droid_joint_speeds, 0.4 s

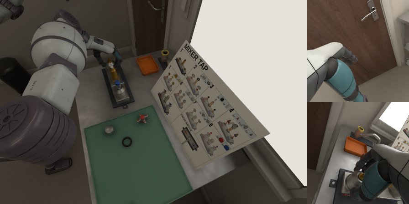R joints 140 30 -98 114 64 -93 103, 727 -7 75, 0 1 -100, 94 -33 0, 43, tips 22 26 153, 34 90 155, 9 89 155. L joints 91 67 -19 108 69 -97 24, 706 475 205, 0 0 -100, -100 0 0, 119, tips 22 14 152, 30 -130 154, 6 -130 154. Torso joints 277. Base. Camera 691 -611 618, 23 47 -85, 91 -41 2

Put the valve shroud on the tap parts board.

[0.01, 0.00, 0.01, 0.00, 0.02, -0.01, -0.01, 0.77, 0.002, 0.035, -0.007, -0.002, -0.014, -0.002, -0.002, -0.012, -0.005, 0.00, 0.00, 0.00, 0.00, 0.00, 0.00, 0.00, 0.00, 0.000, 0.000, 0.000, 0.000, 0.000, 0.000, 0.000, 0.000, 0.000, 0.000, 0.000, 0.000, 0.000]
